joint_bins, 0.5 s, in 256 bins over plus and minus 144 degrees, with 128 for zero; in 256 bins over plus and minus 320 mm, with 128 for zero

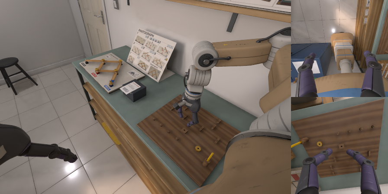R joints 103 78 -115 118 -78 -4 142, 275 -456 138, 1 0 -100, 98 -22 1, 37, tips 0 -27 146, 0 27 146. L joints 126 2 -90 105 -81 35 -74, 283 48 350, -1 0 -100, 0 -100 0, 126, tips 0 75 146, 0 -74 147. Torso joints 589. Base. Head -40 42. Camera 78 -57 645, 57 -48 -67, -64 -77 0

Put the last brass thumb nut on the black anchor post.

128 128 128 128 128 128 128 75 128 128 128 128 128 128 128 128 128 128 128 128 128 255 128 128 128 128 128 128 128 96 128 128 128 128
